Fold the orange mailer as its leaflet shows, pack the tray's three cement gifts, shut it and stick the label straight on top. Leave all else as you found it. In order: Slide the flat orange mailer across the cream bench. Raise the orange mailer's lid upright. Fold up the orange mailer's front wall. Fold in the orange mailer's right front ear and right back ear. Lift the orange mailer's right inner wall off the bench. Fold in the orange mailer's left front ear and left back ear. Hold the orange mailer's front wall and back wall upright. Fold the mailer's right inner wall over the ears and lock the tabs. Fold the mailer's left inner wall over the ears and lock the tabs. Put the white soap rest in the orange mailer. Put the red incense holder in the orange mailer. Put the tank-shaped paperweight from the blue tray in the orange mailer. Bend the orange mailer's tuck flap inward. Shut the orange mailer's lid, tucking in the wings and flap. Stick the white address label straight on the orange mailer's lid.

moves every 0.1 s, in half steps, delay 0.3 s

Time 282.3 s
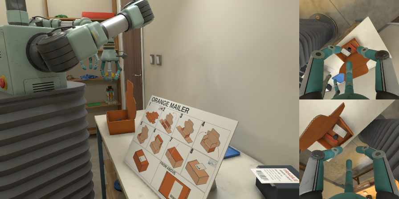C513 R448534527500600500419500441040t500472646i524514647m476514647e491463472 L410522570501600500485500599046t500531646i527485646m473484647e339463564

B501538465
B501545459
B502550454
B503554450
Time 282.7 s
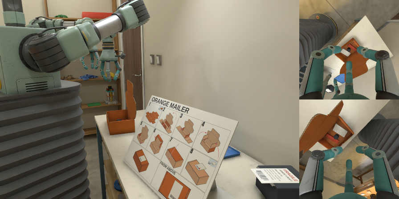C513 R446534529500600500415500447040t500472646i524514647m476514647e486463472 L411522574500600500491500600046t500531646i527485646m473484647e340463572

B503558447
B502561445
B503562444
B503562443
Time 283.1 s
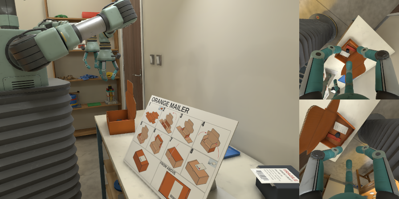C513 R442534535500600500408500460040t500472646i524514647m476514647e474464472 L414522584501600500506500600046t500531646i527485646m473484647e343463591

B503561444
B503559446
B503555449
B502551453
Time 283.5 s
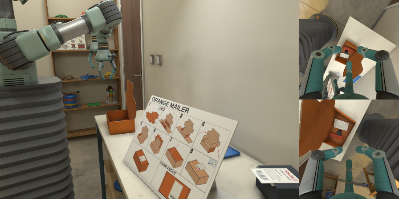C513 R438534542500600500403500476040t500472646i524514647m476514647e459464474 L418522596501600499522501597046t500531646i527485646m473484647e349463614

B501546458
B501540463
B501533469
B501526477
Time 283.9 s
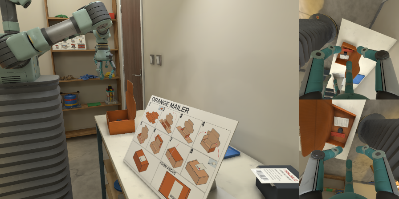C513 R436534549500600500400500490040t500472646i524514647m476514647e446464478 L424522605500600499536501593046t500531646i527485646m473484647e360463633

B500518484
B500509491
hold
hold
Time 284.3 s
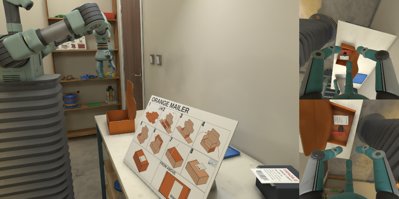C513 R435534553500600500400500499040t500472646i524514647m476514647e439463482 L428522609500600499544501590046t500531646i527485646m473484647e367463644

hold
hold
hold
R505498507500498498500t500503501i496497500m504498500 L500516510491494503500t500505500i504497500m496498500
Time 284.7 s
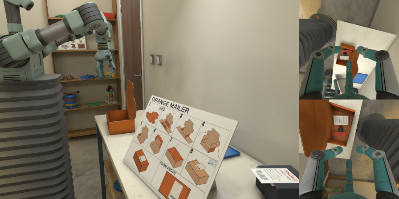C513 R435534552500600500400500500040t500472646i524514647m476514647e437463482 L429522609500600500545500589046t500531646i527485646m473484647e368463646

R517496509503496496500t500504501i495497500m505497500 L506534515483486507500t500513500i511493500m489493500
R530494515503492494500t500505500i495497500 L511556522472476512500t500517500i515491500m485491500
R539494521505488493500t500506500i495497500m505497500 L518570527463470514500
R546494528505486493500t500506500i495497500m505497500 L524578524457466515500
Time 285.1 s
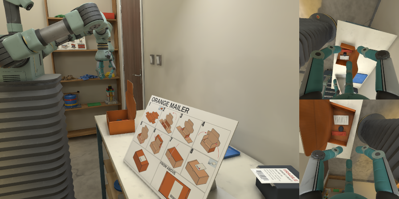C513 R435534553500600500400500499036t500474647i523513647m477513647e437463483 L429523610500600497544503590051t500534646i529483646m471484647e368464646

R548494530506486491500t500506500i495497500m505497500 L532578515453464513500
R550494530506486491500t500506500i495497500m505497500 L545570497452464508500
R550494528506486491500t500506500i495497500m505497500 L556562483451464504500
R549496524506486491500t500506500i495497500m505497500 L564554466451464502500
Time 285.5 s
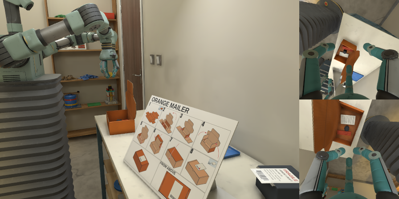C513 R442533557504600503400504493022t500481647i517510647m483509647e437464485 L432535614493597475527526593081t500549646i542476646m458476647e369475650

R549498522506486491500t500506499i494497499m505497499 L570550457449464500500
R548498518506488491500t500506499i494497499m506497499 L573548453449464500500
R546500518505488493500t500505500i495497500m505497500 L573548453450462498500
R546500518505488493500t500504500i496497500m504498500 L573548453450462498500
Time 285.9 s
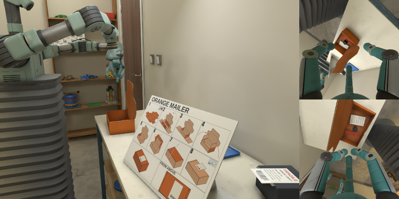C513 R451533563508599506402509485009t500488647i511506647m489506647e437465489 L442546610498585448507552585082t500549646i542475646m457475647e372488651

R546502516505488493500t500501500i498499499m502499499 L570548455452464498500
R542502513505488493500t500505498i494496497m506496497 L559542459458468499500
R535502508505490495500 L548532465466474498500
R522500504i494496497 L528518476
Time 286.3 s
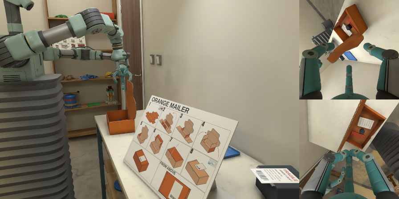C513 R460533567512599510403514478000t500493647i507504648m493504648e437467491 L455553602512567426491575566082t500549646i543475646m457475647e377503649

Rm506497497 L512508488490492498500
L501500494
R496498497500500498500
hold
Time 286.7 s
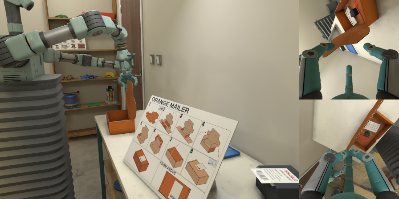C513 R466534569514598513405517473000t500493647i507504647m493504647e437469493 L464559597523552418483585549082t500549646i543475646m457475647e380514646

hold
hold
hold
hold
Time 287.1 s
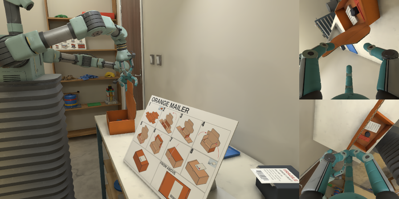C513 R466534569515598513405518473000t500493647i507504647m493504647e437469493 L464559597523551417483586548082t500549646i543475646m457475647e380515645

R497496495 L497494493
R497496493
hold
Ri494497497 L497496495
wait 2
R496502497 L500502486
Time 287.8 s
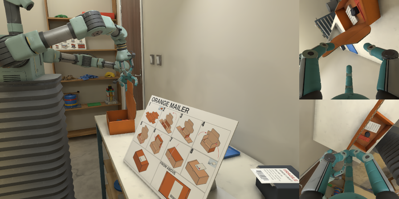C513 R466534568515598513405518473000t500493647i507504647m493504647e437469493 L464559597523551417483586549082t500549646i543475646m457475647e380515645

R498508498 L502510476
R498514498 L506518461
R499518496502500500500i495497497 L510524453500498502500
R499520496 L510526449499498504500
R499520496502498500500 L510528451499496506500
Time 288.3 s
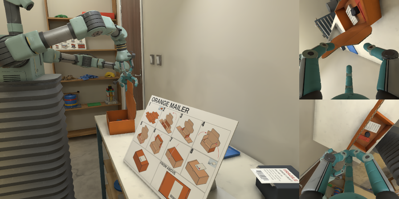C513 R466535568515598513405518473000t500493647i506504647m493504647e437469493 L464560595523551417483586548082t500549646i543475646m457475647e380516645

R499518496 L509524457499494508500
R499514496m505497497 L508522465498492512500
R498510498500500500500 L506518473498492512500
R496506497t500504498 L503516480496492513500
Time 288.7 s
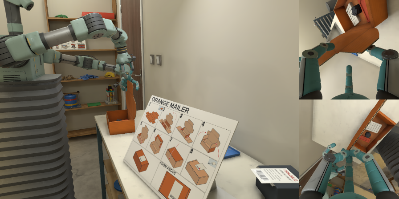C513 R466538568514598513405518473000t500493647i507504647m493504647e438472492 L466565587523551417480586548082t500549646i543475646m457475647e383519642

R491508494501500496500t500513492i483490488m517490488 L502516490494486523500
R483510493501500494500t500523484i472483475m529484475 L500516498490478535500
R477510490503500492500t500528480i466480468m534480468 L500512502491480531500
R477512490503500492500m533480469 L500506502495486519500
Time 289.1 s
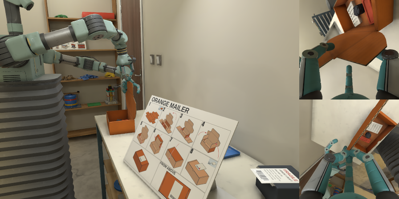C513 R466540568515598514405518473000t500493647i506504647m493504647e439473492 L468568583523552417472585545082t500549646i543475646m457475647e385521639

R479512491 L500500500498494510500
R479514493501500496500 Li498500500
R481514493501500496500i468480469 L500498498499498504500
R481516491501500496500 Li496500500
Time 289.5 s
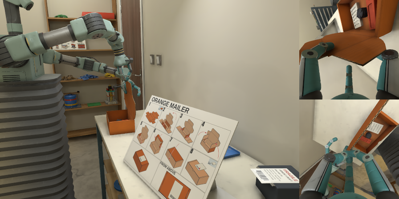C513 R463541567519597515406523473000t500495645i505504646m495504646e439472490 L468571583523552417455581538083t500549646i545475646m457475647e386522638

R479518491501500496500 Lt500501501i495500500
R479520491501500496500 Li494499500
R479520491501500496500
R479522491501500496500 L500498498i493499500
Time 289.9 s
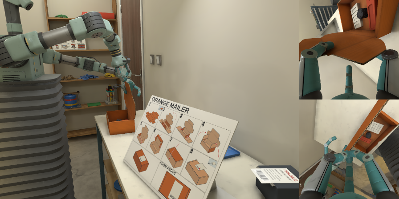C513 R460541567522596517407526474000t500495645i505504646m495504646e439471488 L468571583523552417453580537084t500549646i546476646m457475647e386521638

R481524491501500496500 Lt500501500i493499500
R481524491 Li493499500
R483522491498500498500 L495492503501502496500i494499500
R481522491 L492484509502506488500
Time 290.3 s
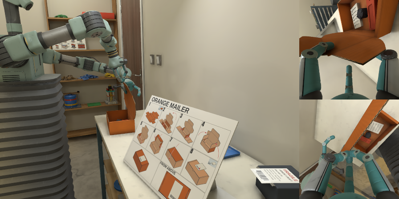C513 R457542566526595518408530474000t500496645i505504646m495504646e439471487 L468571583523552418453580537083t500548647i544476647m457475647e386521638

R477524490 L489474518505512481500
R472526487t500524484i470481473m530482473 L486466524508516475500t500502499i499498500
R468528487t500520487i474484478m526484478 L485460532508516475500t500501499i500498500
R466528486t500517490i478486483m522486483 L484456538506514477500i501497500
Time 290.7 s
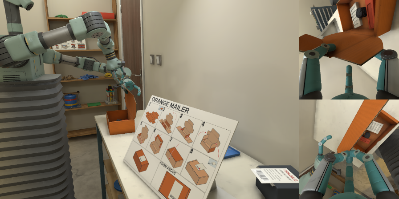C513 R455545565527595518409531474000t500496645i505504646m495504646e440471486 L468570585523552418457582539080t500549647i539476647m457475647e386521639

R470526487t500513493i483489488m517489488 L480454545505512481500t500499500i502497500
R475522490t500509496i488492493m512492493 L482454550505510485500i503498500
R485514491t500505498i493495496m508495496 L482458546504508488500i503501500
L486466538504506490500
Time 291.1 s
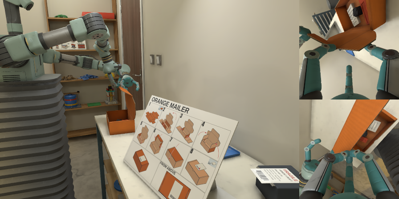C513 R449549564527595517409531474000t500495646i505504646m494504646e440472486 L465564591523552418473585545081t500550646i539475647m457475647e383518642

R497504495 L491478521
L494488509i501500500
hold
hold
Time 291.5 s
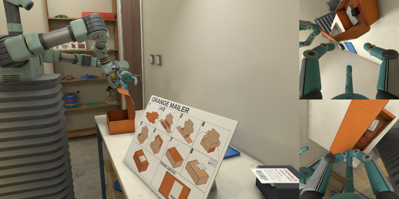C513 R447551563527595517409531474000t500495646i505503647m493504647e440473486 L463557598523552418481586548082t500549646i541475647m457475647e379515646

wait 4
L498498498
hold
hold
hold
R501508496504500499500
R503516496506498499500
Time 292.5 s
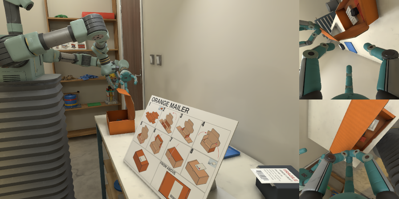C513 R447551563527595517409531474000t500495646i505503647m493504647e440474486 L463557600523552418482585549082t500549646i542475647m457475647e379514646

R505528497511498496500
R509536497513496496500 L499498496
R511542498517496495500
R512544500517494495500t500506497i491494494m510493494
R514544500517494493500t500507496i490493493m511493493
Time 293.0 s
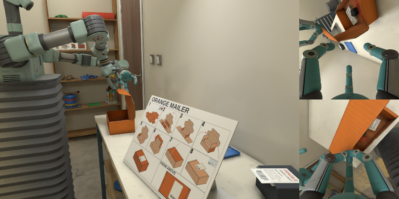C513 R447553563528594520409533474000t500495646i505504647m493505648e441476485 L463557599523552418482585549082t500549646i542475647m457475647e379514646

R518540501516494490500i489492492m512492492
R518538501516494488500t500509496i488491492m513491492
R518534501516494486500t500510495i486491491m514491491
R516528503514494486500i485491490m515491490
